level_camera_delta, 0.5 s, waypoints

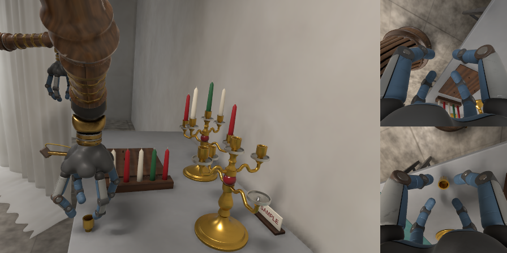R -234 388 564, 0 100 0, 68 0 74, 68, tips 0 -44 179, 44 0 179, 0 44 179, -43 0 179. L -630 209 1194, 0 100 0, -5 0 100, 59, tips 0 40 179, 39 0 179, 0 -39 179, -39 0 179. Camera 468, 3 24 97, 99 -11 0

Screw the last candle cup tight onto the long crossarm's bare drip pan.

R498511500500497500501t500500500i501500500m500500500r500500500 L501500499500500500499t500501500i500500500m500500500r500500500
